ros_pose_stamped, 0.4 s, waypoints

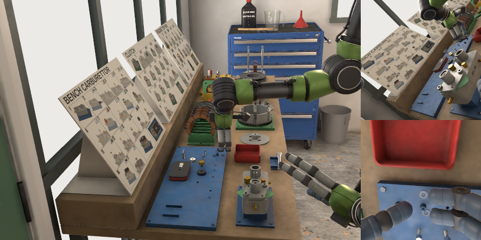R 500 -311 29, 0 -6 -100, 4 100 -6, 16, tips 0 -17 129, 12 16 131, -12 16 131. L 380 136 163, 56 -83 6, -51 -40 -76, 126, tips 0 75 145, 12 -74 147, -12 -74 147. Base. Camera 622 869 608, 1 -93 -37, -100 1 -6
right_pose: {position: {x: 0.5000, y: -0.3114, z: 0.0287}, orientation: {x: -0.021, y: -0.999, z: 0.028, w: 0.000}}
right_gripper: {position: 0.0159}
right_thumb: {thumb_x: 0.0000, thumb_y: -0.0171, thumb_z: 0.1291}
right_index: {index_x: 0.0115, index_y: 0.0160, index_z: 0.1308}
right_middle: {middle_x: -0.0115, middle_y: 0.0157, middle_z: 0.1309}
left_pose: {position: {x: 0.3802, y: 0.1358, z: 0.1633}, orientation: {x: 0.413, y: -0.548, z: 0.727, w: 0.039}}
left_gripper: {position: 0.1261}
left_thumb: {thumb_x: 0.0000, thumb_y: 0.0752, thumb_z: 0.1454}
left_index: {index_x: 0.0115, index_y: -0.0741, index_z: 0.1465}
left_middle: {middle_x: -0.0115, middle_y: -0.0741, middle_z: 0.1465}
base: {forward: 0.0000, left: 0.0000, turn_left: 0.000}

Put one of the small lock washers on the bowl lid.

right_pose: {position: {x: 0.4989, y: -0.3077, z: -0.0011}, orientation: {x: -0.039, y: -0.999, z: 0.028, w: 0.001}}
right_gripper: {position: 0.0157}
right_thumb: {thumb_x: 0.0000, thumb_y: -0.0170, thumb_z: 0.1292}
right_index: {index_x: 0.0115, index_y: 0.0154, index_z: 0.1310}
right_middle: {middle_x: -0.0115, middle_y: 0.0156, middle_z: 0.1310}
left_pose: {position: {x: 0.3804, y: 0.1358, z: 0.1632}, orientation: {x: 0.413, y: -0.548, z: 0.726, w: 0.039}}
base: {forward: 0.0002, left: 0.0000, turn_left: 0.000}
